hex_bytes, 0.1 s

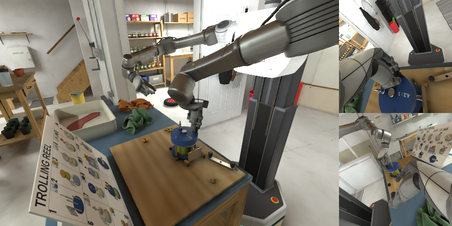R -97 287 902, 82 57 -5, -6 0 -100, 21, tips 15 24 122, 17 77 124, 7 47 80, -11 43 71. L 97 366 615, 0 100 0, -47 0 -88, 18, tips 16 -34 134, 26 -67 136, 7 -68 135, -10 -44 66. Base. Camera 498, -2 43 90, 100 4 0

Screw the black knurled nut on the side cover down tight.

7FC7FC7FE800800800CB08008008008008008008008008008008008008008008007FF806A55F998008008008008008007F48107F58007F97F3800800800
